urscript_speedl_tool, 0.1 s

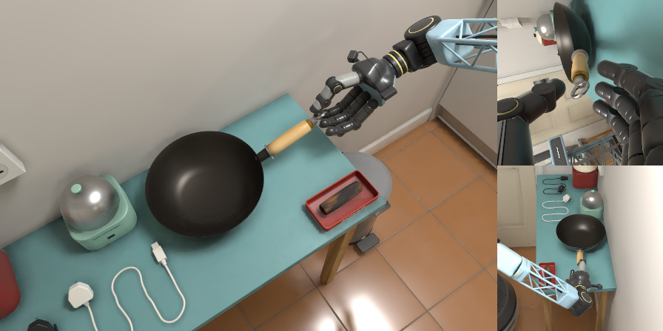R 121 762 571, -84 35 -42, 38 93 1, 39, tips 0 -32 176, 30 30 178, 0 30 178, -30 30 178. Base. Camera 894, -6 86 50, 100 7 0

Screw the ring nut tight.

speedl(in_tool([0.010, -0.006, 0.002, -0.01, -0.01, -1.79]), a=5)
rq_move(188)
set_thumb([0.000, 0.000, 0.000])
set_index([0.000, 0.000, 0.000])
set_middle([0.000, 0.000, 0.000])
set_ring([0.000, 0.000, 0.000])
set_base([0.000, 0.000, 0.00])
